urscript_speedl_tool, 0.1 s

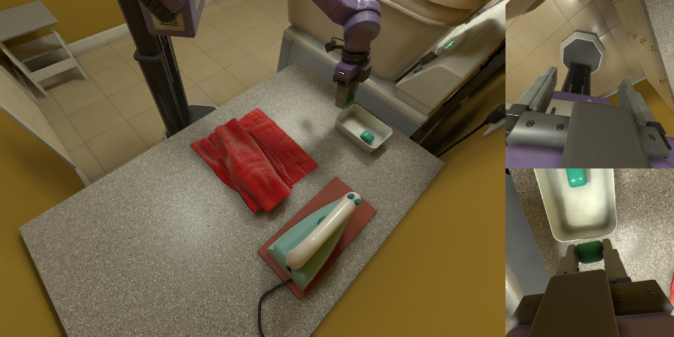R 306 501 529, 17 97 -18, -74 0 -68, 38. L 52 277 961, 0 100 0, -5 0 -100, 94. Camera 586, 5 87 49, 100 -5 0

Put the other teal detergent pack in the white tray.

speedl(in_tool([0.155, -0.023, 0.119, 0.00, 0.00, 0.00]), a=5) # right
rq_move(159) # right
speedl(in_tool([0.000, 0.000, 0.000, 0.00, 0.00, 0.00]), a=5) # left
rq_move(0) # left
